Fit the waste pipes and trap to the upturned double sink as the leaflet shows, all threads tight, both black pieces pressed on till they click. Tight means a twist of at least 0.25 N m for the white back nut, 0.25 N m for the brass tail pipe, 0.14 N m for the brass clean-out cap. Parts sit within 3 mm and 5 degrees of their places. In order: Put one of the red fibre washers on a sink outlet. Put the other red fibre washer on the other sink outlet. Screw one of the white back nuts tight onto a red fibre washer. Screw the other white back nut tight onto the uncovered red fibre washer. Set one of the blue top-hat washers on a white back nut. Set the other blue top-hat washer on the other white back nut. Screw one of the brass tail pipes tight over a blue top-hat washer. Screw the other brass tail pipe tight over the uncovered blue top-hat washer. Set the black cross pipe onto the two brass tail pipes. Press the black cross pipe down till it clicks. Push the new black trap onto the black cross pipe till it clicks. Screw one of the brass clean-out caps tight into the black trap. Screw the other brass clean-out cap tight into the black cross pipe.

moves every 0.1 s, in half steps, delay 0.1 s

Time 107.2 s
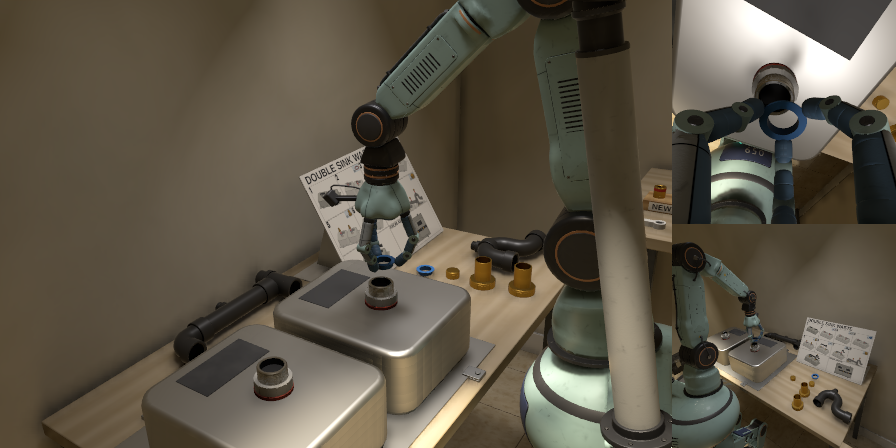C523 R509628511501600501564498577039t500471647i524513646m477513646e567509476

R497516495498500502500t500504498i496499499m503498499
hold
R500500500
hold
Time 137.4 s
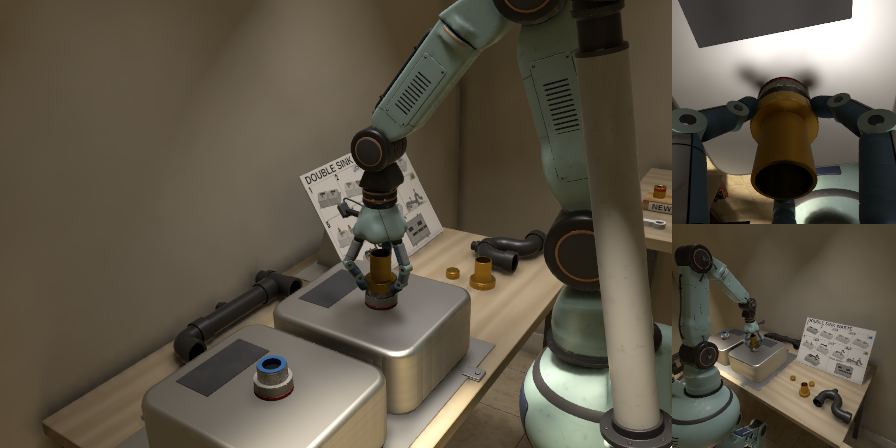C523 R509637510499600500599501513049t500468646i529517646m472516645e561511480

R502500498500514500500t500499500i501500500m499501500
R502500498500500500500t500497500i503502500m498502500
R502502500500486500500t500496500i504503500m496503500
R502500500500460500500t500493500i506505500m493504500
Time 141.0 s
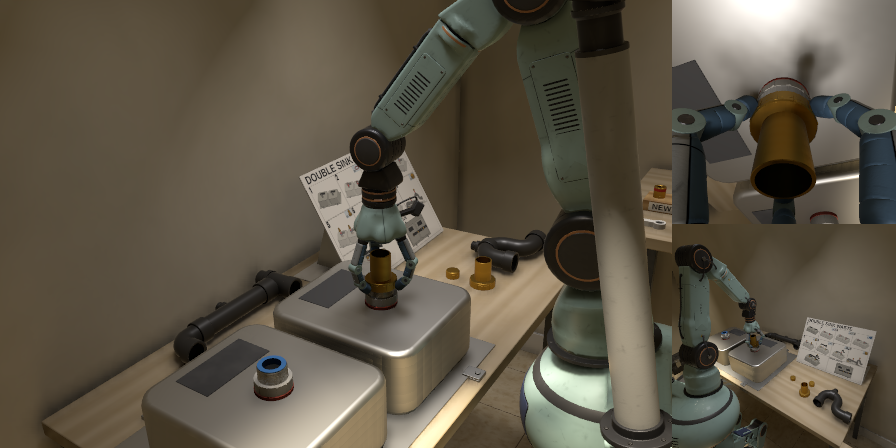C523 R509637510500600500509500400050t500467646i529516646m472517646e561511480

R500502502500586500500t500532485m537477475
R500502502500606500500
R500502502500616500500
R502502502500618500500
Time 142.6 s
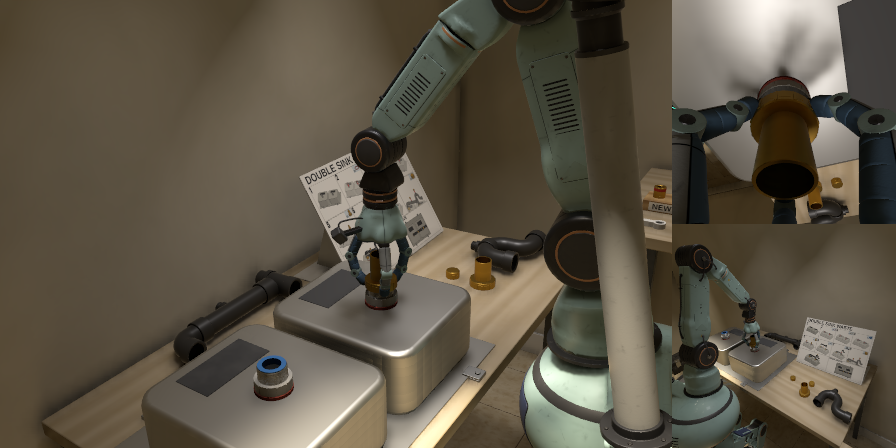C523 R509637510500600500513500599049t500467646i529516646m473517646e561511480

R502502500498620500500
R502502498500614500500
R502502498500592500500
R502502500500562500500t500524490i469485485m528481484
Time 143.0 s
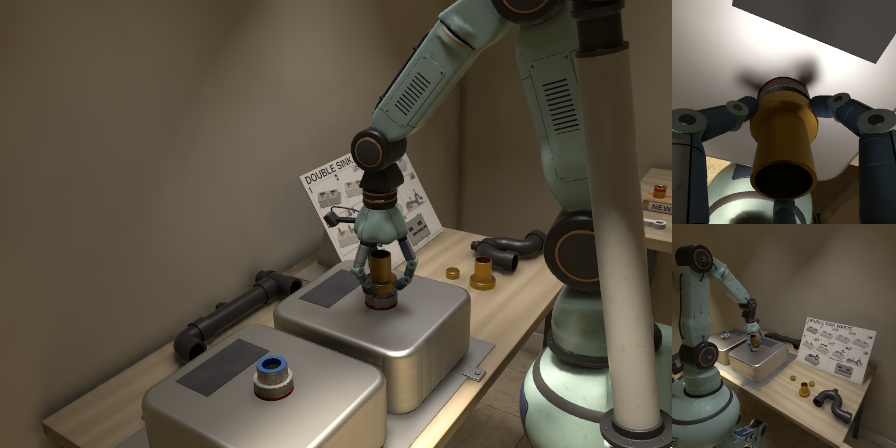C523 R509637510499600500584500554049t500467646i529516646m473516646e561511480

R502502500500534498500t500509498i489494497m510493497
R502502498500512500500t500499500i501500500m500501500
R502502498500500500500t500497500i503502500m498502500
R502502500500488500500t500496500i504503500m496502500
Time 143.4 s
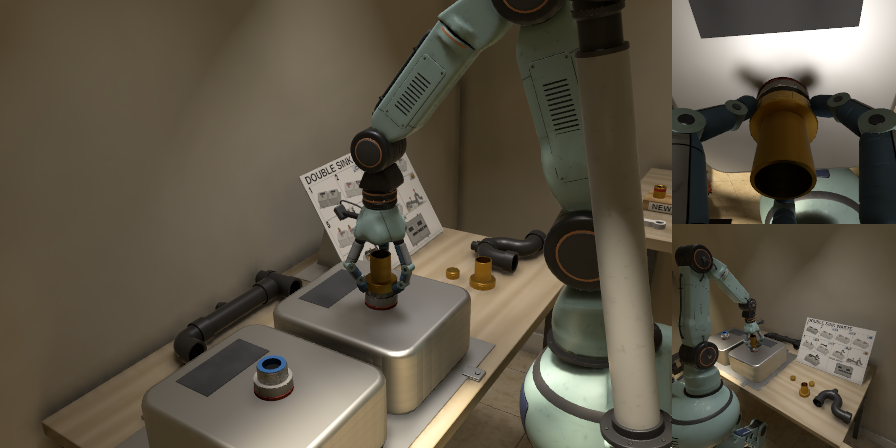C523 R509637510500600500594500534052t500465646i531516646m472517646e561511480

R502500500500460500500t500493500i506505500m491504500
R502498500500432500500t500493500m493504500
R500498502500410500500t500496500i503502500m495502500
R500500502500398500500t500499500
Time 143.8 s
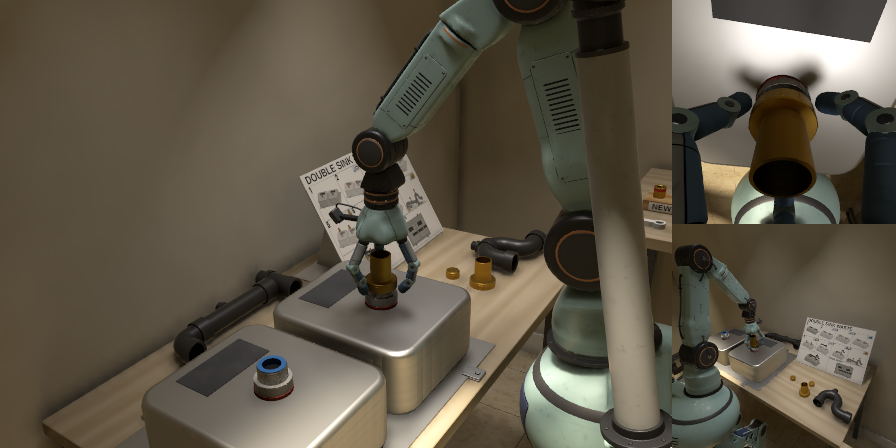C523 R509637510500600500575500566067t500458646i536521646m465521646e561511480

R500500502500394500500
R500500502500394500500t500501500
R500500502500392500500
R500500502500394500500
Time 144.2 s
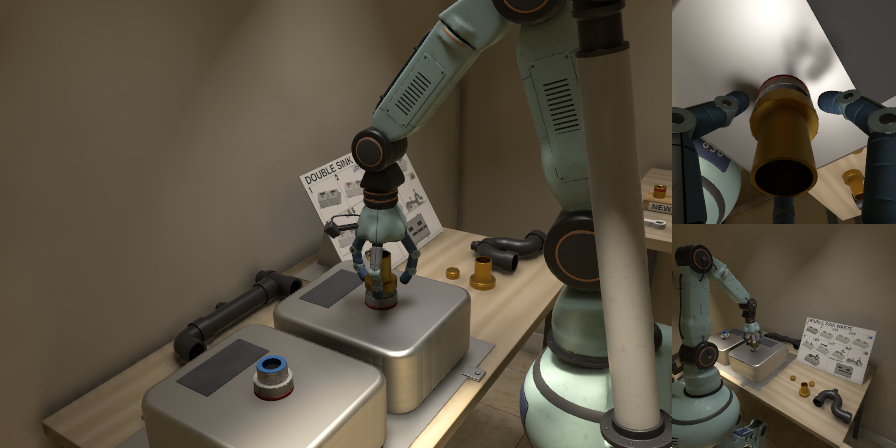C523 R509637511500600500504500600068t500458646i536521646m464521646e561511480

R500500500500392500500
R500500500500392500500
R498500500500392500500
R498500502500392500500
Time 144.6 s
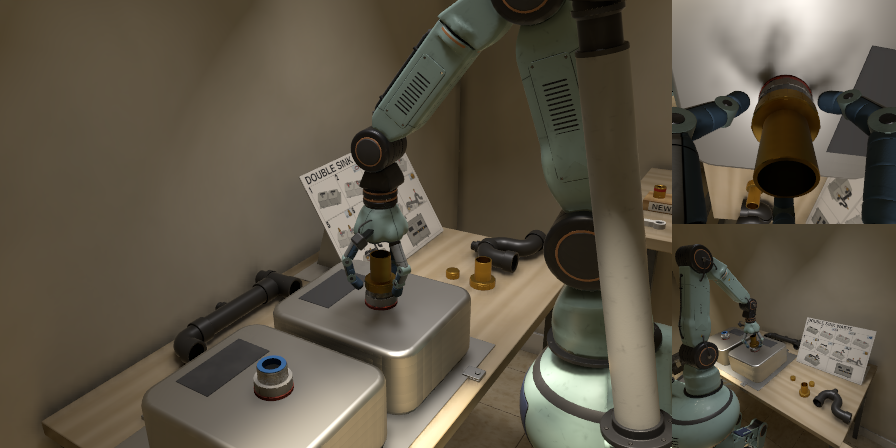C523 R509637511500600500429500570067t500458646i536521646m464521646e560511480

R498500502502394500500
R500500500502394500500
R500500498500394500500
R498500498500392500500
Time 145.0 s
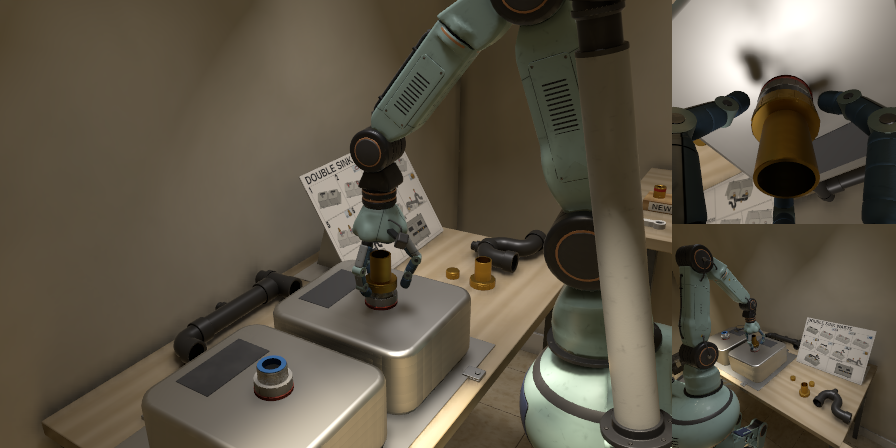C523 R509637511500600500400500497067t500458646i536521646m464521646e561511480

R498500500500392500500
R498500500500392500500
R500500500500392500500
R500500498500392500500
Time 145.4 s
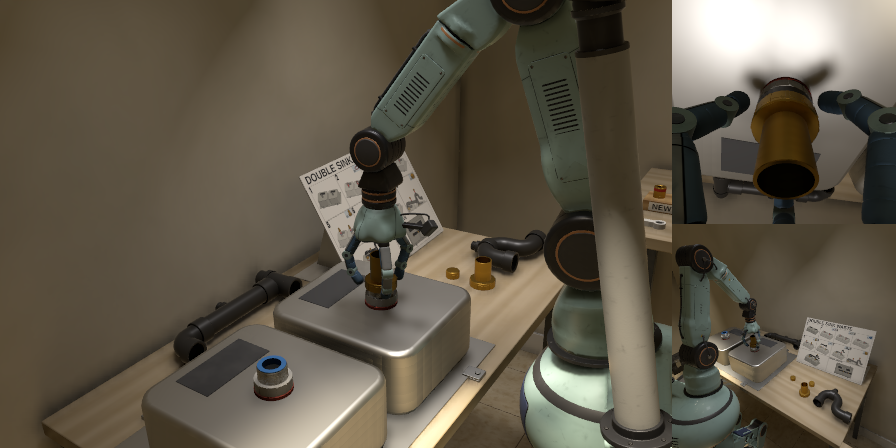C523 R508637511500600500434500425067t500458646i536521646m464521646e560511480

R500500498500392500500
R500500498502394500500t500505500i496498500m504498500
R500500498502406500500
R500500498500420500500
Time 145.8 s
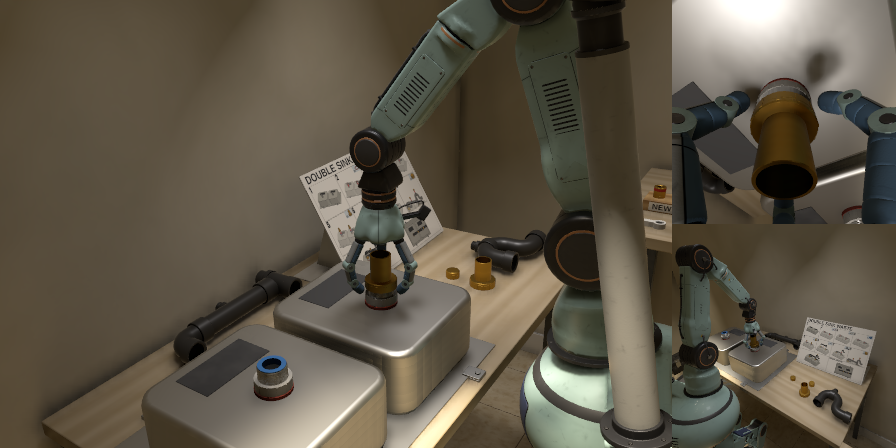C523 R509637510500600500509500400064t500460646i535520646m465520646e561511480

R500500500500444500500t500504500i496498500m504498500
R500500500500470500500t500504500m504498500
R500500500500488500500t500504500i497498500m504498500
Rt500499500i497498500m504498500
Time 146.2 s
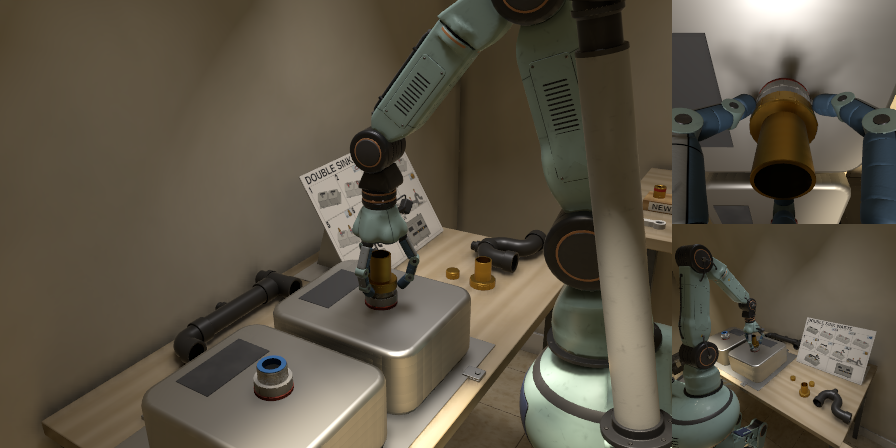C523 R509637510500600500543500410055t500464647i531518646m469518646e561511480

R500500500500500500500t500499500i497498500m499500500
Rt500507498i493496498m508495498
R500500500500504500500t500520494i478487491m523487490
R500502500500528500500t500531487i465480480m536480479
R500502500500556500500t500532485i463479477m538478476
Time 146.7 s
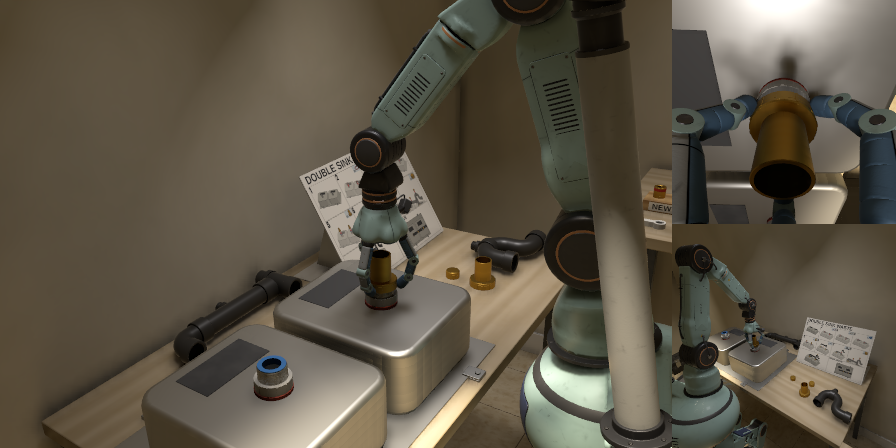C523 R509637510500600500540500408050t500466646i529516646m472517646e560511480

R500502500500584500500
R500500502500602500500t500531486m536478477
R500500502500610500500
R500500502500614500500
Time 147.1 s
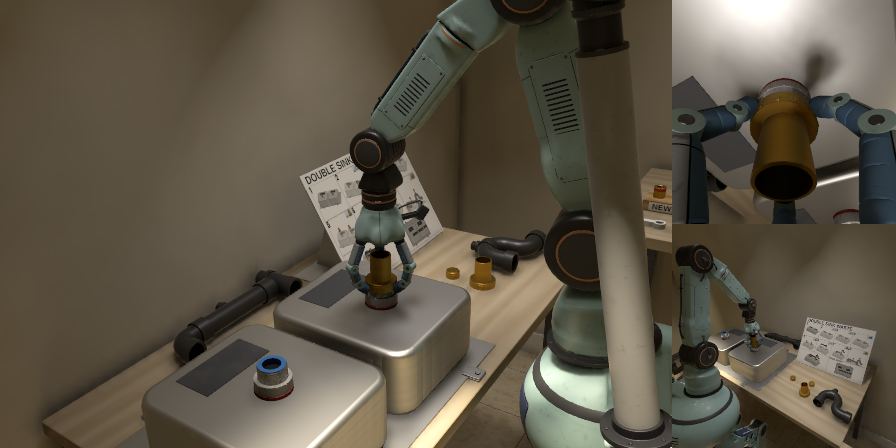C523 R509637510500600500486500401049t500467646i529516645m472517646e560511480

R500500502498612500500
R502500502498612500500
R502500502500612500500
R502500502500614500500
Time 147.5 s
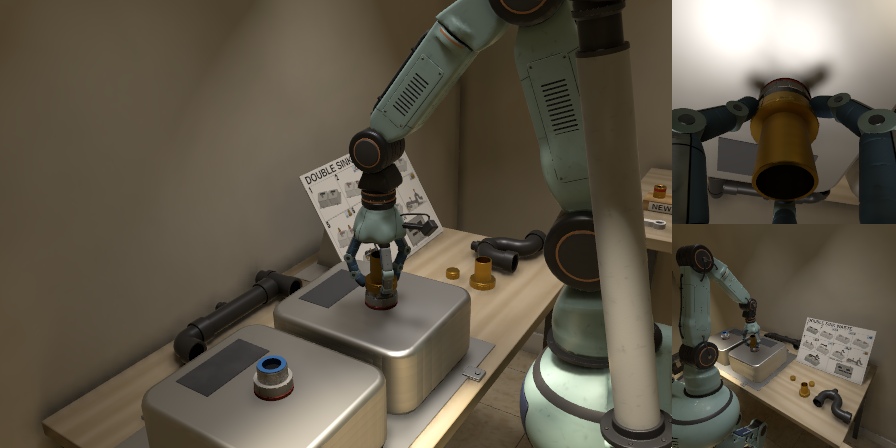C523 R509637511500600500411500455049t500468646i529517646m473517646e560511480

R502500502500614500500
R502502502500614500500
R502500502500614500500
R504500503500612500500i462480477m535476477
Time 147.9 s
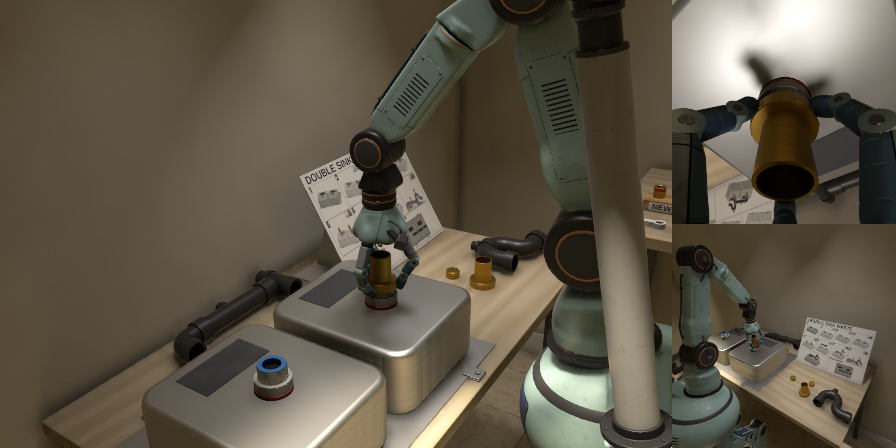C523 R509638511500600500404500528049t500467646i529516645m473517645e560511480

R504502503500614500500
R504502501500614500500i462481478m534476478
R504500501500612500500
R504500501500612500500
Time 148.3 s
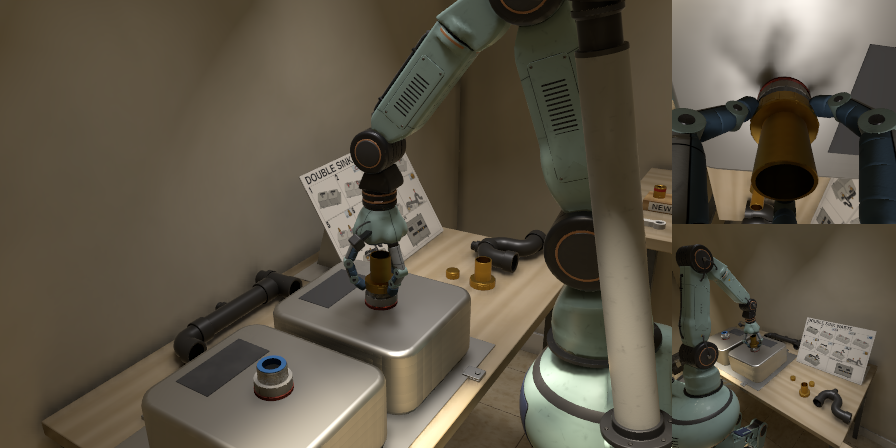C523 R509638511500600500468500595049t500467646i529516646m473517645e560511480

R504500501500612500500i461481477
R504500501500612500500
R504500499500610500500
R504500499500610500500
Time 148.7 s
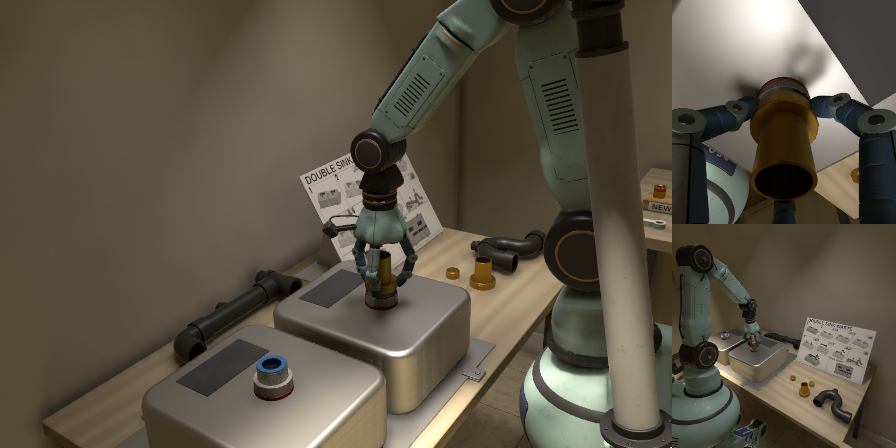C523 R509638510500600500550500587049t500467646i529516645m473516646e560511480

R502500498500600500500
R502500498500584500500
R502500500500570500500
R502500500500558500500i459486477m532474478
